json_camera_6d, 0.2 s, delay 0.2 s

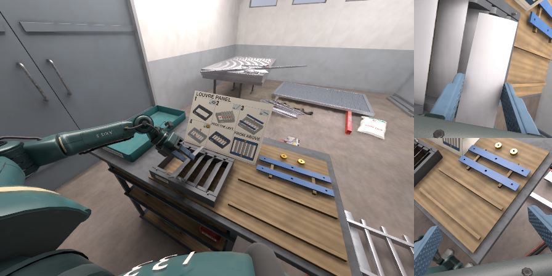R 473 144 223, -28 16 95, 93 -18 31, 110. L -78 82 558, 68 61 41, 67 -27 -69, 47. Base. Camera 539, 0 -79 -61
{"right": {"position": [0.473, 0.144, 0.223], "rotation": [-0.220, -0.971, 0.095, 0.933, -0.181, 0.311], "gripper": 0.110}, "left": {"position": [-0.078, 0.082, 0.558], "rotation": [0.311, -0.743, 0.593, 0.667, -0.275, -0.693], "gripper": 0.047}, "base": [0.000, 0.000, 0.000]}

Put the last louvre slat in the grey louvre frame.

{"right": {"position": [0.473, 0.144, 0.223], "rotation": [-0.220, -0.971, 0.096, 0.933, -0.181, 0.311], "gripper": 0.110}, "left": {"position": [-0.132, 0.065, 0.568], "rotation": [0.291, -0.724, 0.625, 0.558, -0.402, -0.726], "gripper": 0.037}, "base": [0.000, 0.000, 0.000]}
